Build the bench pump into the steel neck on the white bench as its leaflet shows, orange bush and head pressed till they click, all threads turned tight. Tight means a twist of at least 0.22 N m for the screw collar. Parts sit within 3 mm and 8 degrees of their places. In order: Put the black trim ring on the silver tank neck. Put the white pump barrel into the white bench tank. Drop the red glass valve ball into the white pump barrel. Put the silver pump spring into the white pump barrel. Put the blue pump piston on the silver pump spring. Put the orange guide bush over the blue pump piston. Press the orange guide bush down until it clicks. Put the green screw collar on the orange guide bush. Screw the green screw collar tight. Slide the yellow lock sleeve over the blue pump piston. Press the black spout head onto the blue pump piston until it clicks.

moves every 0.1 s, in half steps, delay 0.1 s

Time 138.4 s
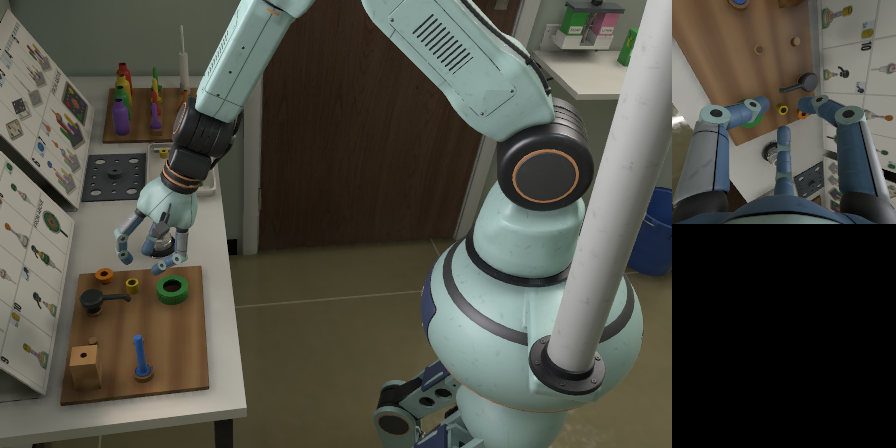C538 R438675433465592482415476547038t500472647i523514646m476513646e507544438

R506496446509494482500
R506496440509492480500
R506496432511492478500
R509496424513492476500
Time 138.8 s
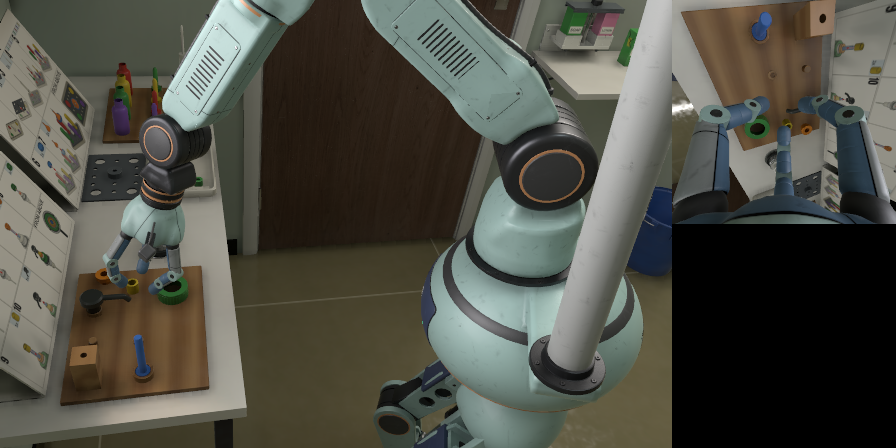C538 R440674420479597488410486541038t500472647i523514646m476513646e506544429

R511496418517492475500
R509496424515492477500
R506496438511492482500
R506498454508494486500
